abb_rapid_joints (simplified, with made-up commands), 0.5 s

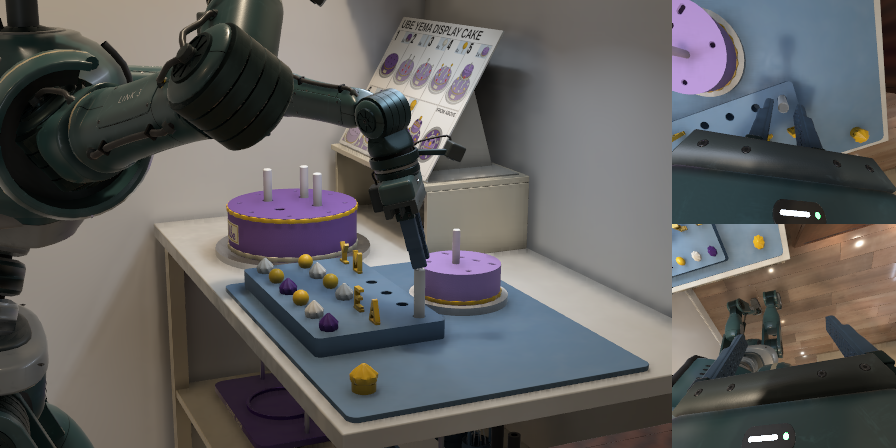R joints 128 69 -75 131 -43 115 -105, 231 -260 375, 0 0 -100, 0 -100 0, 110. L joints 87 5 -92 72 78 -76 37, 541 -59 127, 22 -12 -97, -52 -86 -1, 30. Torso joints 405. Base. Camera -88 -1372 557, 35 90 -26, 93 -36 -1
T_ROB_R: MoveAbsJ [127.7,69.2,-75.2,131.0,-43.2,115.3,-105.2], v10, fine, tool0;
T_ROB_R: g_MoveTo 110.0;
T_ROB_L: MoveAbsJ [87.0,4.7,-91.5,71.7,78.4,-75.9,37.4], v10, fine, tool0;
T_ROB_L: g_MoveTo 29.7;
Set_torso [404.8];
Set_base [0.0,0.0,0.0];

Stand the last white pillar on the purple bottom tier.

T_ROB_L: MoveAbsJ [83.9,4.3,-92.8,70.6,76.0,-73.4,37.4], v80, fine, tool0;
T_ROB_L: g_MoveTo 0.0;
